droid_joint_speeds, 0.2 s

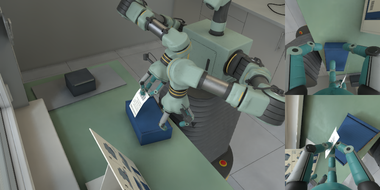R joints 123 3 -97 111 -124 112 87, 441 25 180, 50 -17 -85, -80 28 -53, 0, tips 0 -11 145, 5 0 147, -5 1 147. L joints 112 43 -92 105 -108 118 36, 456 200 164, -2 -7 -100, 97 22 -4, 59, tips 0 38 139, 32 -19 139, -32 -18 139. Torso joints 180. Base. Camera 969 659 839, -49 -60 -63, -80 61 4

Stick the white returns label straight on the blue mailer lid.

[0.00, -0.01, 0.00, 0.00, 0.00, 0.00, 0.00, 0.96, 0.000, 0.000, 0.000, 0.000, 0.000, 0.000, 0.000, 0.000, 0.000, 0.00, 0.00, 0.00, 0.00, 0.00, 0.00, 0.00, 0.58, 0.000, 0.000, 0.000, 0.000, 0.000, 0.000, 0.000, 0.000, 0.000, 0.000, 0.000, 0.000, 0.00]
